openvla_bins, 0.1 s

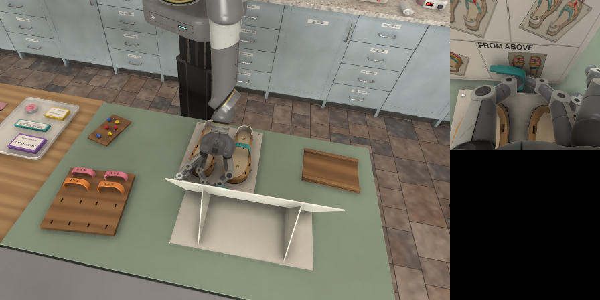R -43 113 971, -15 97 18, -98 -16 7, 0, tips 0 -15 175, 30 112 166, 0 9 178, -30 109 169. Base. Camera 847, 6 -66 -75

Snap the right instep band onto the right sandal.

128 125 127 128 128 128 0 128 128 128 128 127 129 128 128 128 128 128 128 128 128 128
